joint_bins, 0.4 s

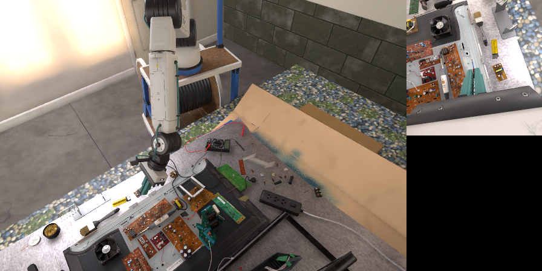R joints 28 51 92 -63 31 107, 827 -466 112, 8 -57 -82, -99 -15 1, 4. Camera 1389 -451 930, -63 27 -73, 44 90 -5

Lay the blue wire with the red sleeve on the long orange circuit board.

125 153 89 145 124 93 0
